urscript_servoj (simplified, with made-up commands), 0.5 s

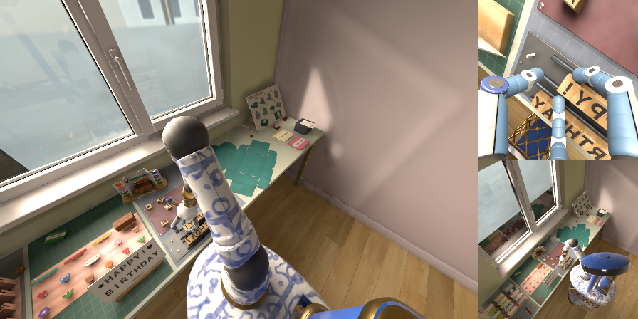R joints 8 34 -4 130 55 34 30, 398 45 802, 0 44 -90, -2 -90 -44, 43, tips 0 -30 147, 25 15 147, -25 15 147. Torso joints 508. Base. Head -46 44. Camera -3 92 1536, 50 -52 -69, -72 -69 0
servoj([0.1330, 0.5883, -0.0614, 2.2680, 0.9566, 0.5981, 0.5216])
rq_move(178)
set_thumb([0.000, -0.030, 0.147])
set_index([0.025, 0.015, 0.147])
set_middle([-0.025, 0.015, 0.147])
set_torso([0.508])
set_base([0.000, 0.000, 0.0000])
set_head([-0.8026, 0.7671])

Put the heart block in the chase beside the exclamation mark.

servoj([0.0333, 0.6238, -0.1022, 2.0486, 0.6523, 0.8121, 0.5612])
set_thumb([0.000, -0.029, 0.146])
set_index([0.025, 0.015, 0.146])
set_base([0.000, 0.000, 0.0001])
